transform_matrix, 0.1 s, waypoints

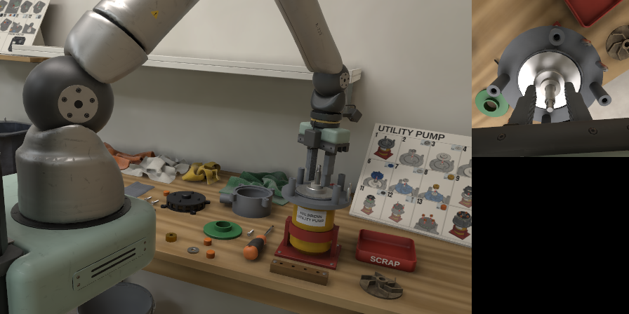R 525 -213 185, 0 0 -100, -41 -91 0, 37. Base. Camera -325 -480 448, 84 48 -25, 51 -86 7
matrix: 0.912 -0.409 -0.003 0.525 -0.409 -0.912 0.004 -0.213 -0.004 -0.003 -1.000 0.185; gripper: 0.037
base: 0.000 0.000 0.000

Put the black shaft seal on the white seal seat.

matrix: 0.912 -0.410 -0.003 0.525 -0.410 -0.912 0.005 -0.213 -0.004 -0.003 -1.000 0.201
